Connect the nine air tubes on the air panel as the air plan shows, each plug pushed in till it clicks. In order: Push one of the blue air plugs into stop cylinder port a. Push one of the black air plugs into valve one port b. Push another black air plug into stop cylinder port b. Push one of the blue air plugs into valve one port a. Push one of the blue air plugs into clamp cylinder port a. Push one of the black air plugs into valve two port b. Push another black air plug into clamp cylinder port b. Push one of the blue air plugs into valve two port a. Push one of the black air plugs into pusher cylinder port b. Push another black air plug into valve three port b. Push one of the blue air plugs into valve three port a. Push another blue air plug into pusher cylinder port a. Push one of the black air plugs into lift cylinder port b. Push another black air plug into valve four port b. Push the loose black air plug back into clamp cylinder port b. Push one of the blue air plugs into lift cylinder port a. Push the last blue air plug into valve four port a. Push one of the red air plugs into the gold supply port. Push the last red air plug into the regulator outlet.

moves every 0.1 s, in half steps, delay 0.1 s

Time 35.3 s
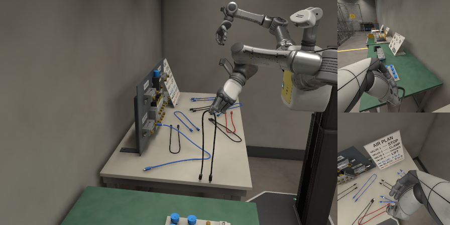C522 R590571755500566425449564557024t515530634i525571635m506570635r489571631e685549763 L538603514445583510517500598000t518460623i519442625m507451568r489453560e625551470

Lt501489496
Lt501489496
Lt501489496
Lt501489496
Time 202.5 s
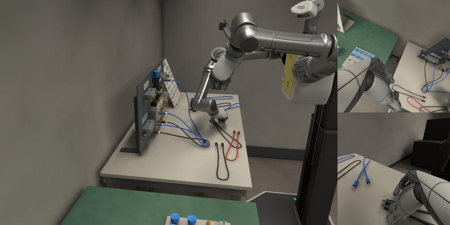C522 R573683671488583554598500522012t516531622i518571623m507547580r489544571e577588694 L547571508525566571567436537012t516470622i518429623m506453580r489457571e637538468

R502520506
R502522506t500498502
R502524506t499497503i500499500
R502522506t499498504i500496500
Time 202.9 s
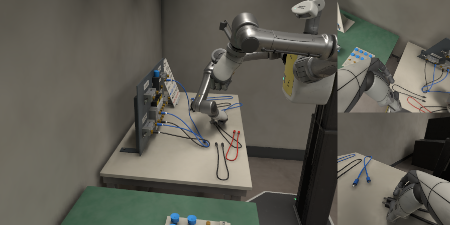C522 R573684671487583554597501522006t518537618i518571623m507547580r489544571e578589693 L547571508525566571567436537012t516470622i518429623m506453580r489457571e637538468

R502522506t499498505
Ri500496501
Rt499497505i500496501
Rt499496505i500501500
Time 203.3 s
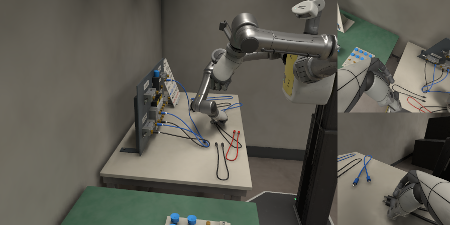C522 R573684671487583554597501522000t519541617i518567625m507547580r489544571e578589693 L547572508525566571567436537012t516470622i518429623m506453580r489457571e636538468

Ri500500499
Rt499496505
hold
hold
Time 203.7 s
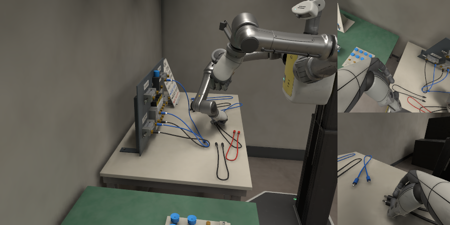C522 R573684671487583554597500522000t519542617i518568624m507547580r489544571e578590693 L547572508525566571567436537012t516470622i518429623m506453580r489457571e636538468

hold
hold
hold
Rt498491505
Rt498494505i501496499m500500499r500500499
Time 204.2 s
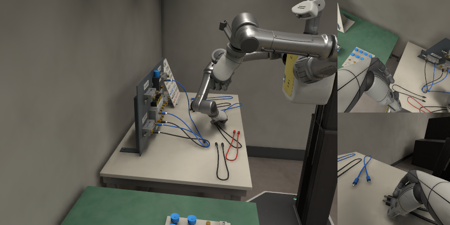C522 R573684671487583554597500522000t519542617i518568624m507547580r489544571e578590693 L547572508525566571567436537012t516470622i518429623m506453580r489457571e637538468

Rt498497504i501492497m500500496r500500497
Rt499500503i502490496
Rt499500503m500500496r500500497
Rt499501503m500500497r500500497
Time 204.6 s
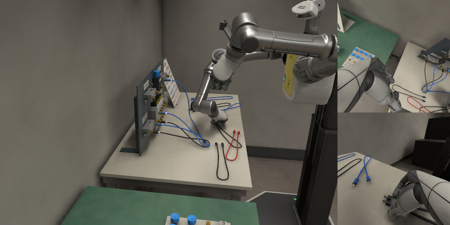C522 R573684671487583554597500522000t519542617i518567624m507547577r489544569e578590694 L547571508525566571567436537012t516470622i518429623m506453580r489457571e636538468

Rt499500503m500500497r500500497
Rt499500503m500500497r500500497
Rt499500503m500500497r500501497
Rt499500503m500500497r500501497
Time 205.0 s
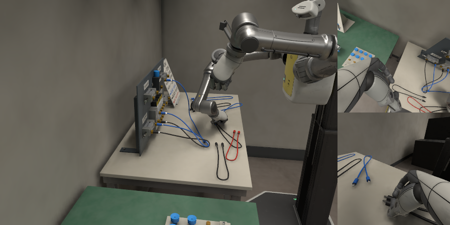C522 R573684671488583554598500522000t519542617i519567624m507547573r489544565e578590694 L547571508525566571567436537012t516470622i518429623m506453580r489457571e636538468

Rt499500503m500500497r500501497
Rt499500503m500500497r500501497
Rt499500503m500501498
Rt499500503m500501498r500501499
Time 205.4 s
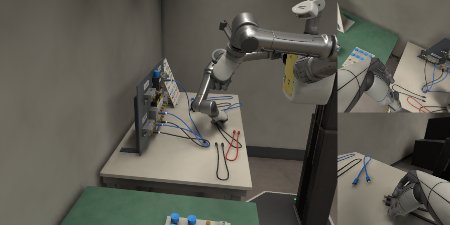C522 R573684671488583554598500522000t519542617i519567624m507547569r489545561e578590693 L547571508525566571567436537012t516470622i518429623m506453580r489457571e636538468

Rt499500503m500501499r500501499
Rt499500503
Rt499500503
Rt499500503
Rt499500503
Rt499500503
Rt499500503
Rt499500503
Rt499500503
Rt499500503
Rt499500503
Rt499500503
Rt499500503
Rt499500503
Rt499500503
Rt499500503
Rt499500503
Rt499500503
Rt499500503
Rt499500503
Rt499500503
Rt499500503
Rt499500503
Rt499500503
Rt499500503
Rt499500503
Rt499500503
Rt499500503
Rt499500503
Rt499502503i502489495
Rt499507501i502484492r500500501
Rt499507501i502483492
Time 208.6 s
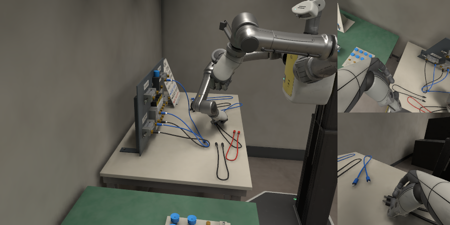C522 R573684671488583554598500522000t519543617i519567624m507548568r489546560e578590694 L547571508525566571567436537012t516470622i518429623m506453580r489457571e636538468

R502520506500500500500t499506501
Rt499505501i502487494
Rt499505501r500500499
Rt499505501
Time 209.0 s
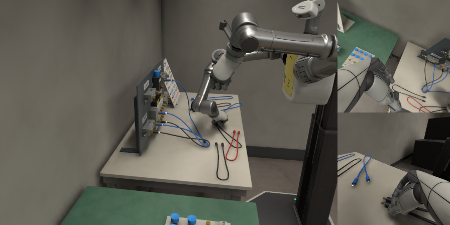C522 R574685672488583554598500522000t520547616i519563622m507548568r489546561e578590694 L547571508525566571567436537012t516470622i518429623m506453580r489457571e636538468

Rt499504501
Rt499503502
Rt499503502
Rt499503502
R501508504t498499503i502491496m500500502r500499502
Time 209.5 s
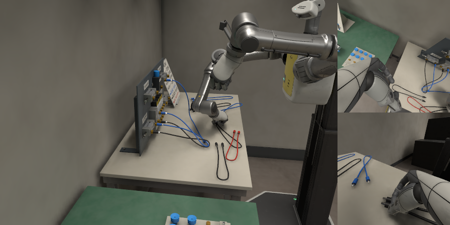C522 R574685671488583554598500522000t520548616i519563622m507548568r489546560e578590693 L547571508525566571567436537012t516470622i518429623m506453580r489457571e636538468

R503500501t497490505i500500499m500499507r500497506
R503500501t497484506i499507502m500500509r500498508
R503500501t497483505i498510502m500499509r500500508
R503496501t497483505r500500506
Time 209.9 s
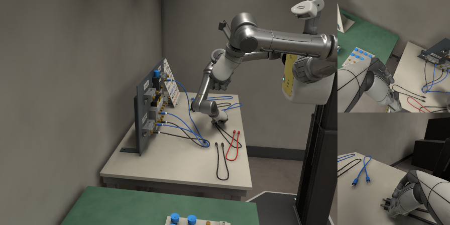C522 R574684671488583554597500522002t518539619i518568623m507548576r489544568e578589694 L546571508525566571567436537012t516470622i518429623m506453580r489457571e637538468

R503490501t497485504m500499504
R502478499t498489503r500499502
R502466493t500498501
R505460481t501504499
